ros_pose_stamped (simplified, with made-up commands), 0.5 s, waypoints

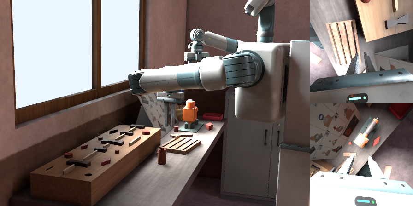R 544 -421 289, 0 0 -100, -74 -68 0, 56. L 543 -135 99, 0 0 -100, 99 12 0, 21. Base. Camera -373 1515 528, 51 -84 -17, -85 -52 2
right_pose: {position: {x: 0.5435, y: -0.4213, z: 0.2891}, orientation: {x: 0.916, y: -0.401, z: 0.001, w: 0.000}}
right_gripper: {position: 0.0557}
left_pose: {position: {x: 0.5427, y: -0.1345, z: 0.0992}, orientation: {x: -0.665, y: -0.747, z: -0.001, w: 0.002}}
left_gripper: {position: 0.0207}
base: {forward: 0.0000, left: 0.0000, turn_left: 0.000}

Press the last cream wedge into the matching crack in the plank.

right_pose: {position: {x: 0.5434, y: -0.4212, z: 0.2891}, orientation: {x: 0.916, y: -0.401, z: 0.001, w: 0.000}}
left_pose: {position: {x: 0.5190, y: -0.1766, z: 0.0653}, orientation: {x: -0.675, y: -0.738, z: 0.001, w: -0.002}}
